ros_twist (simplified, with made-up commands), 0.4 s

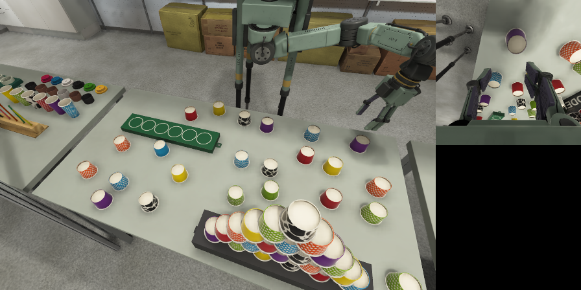R 510 441 962, 11 -23 -97, 91 42 0, 66. Base. Camera 1174 155 1517, -57 -26 -78, -33 94 -7

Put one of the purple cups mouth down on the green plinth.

twist: {linear: {x: 0.011, y: 0.054, z: -0.106}, angular: {x: 0.34, y: 0.09, z: -0.62}}
gripper: {position: 0.066}
cmd_vel: {linear: {x: 0.000, y: 0.000}, angular: {z: 0.000}}
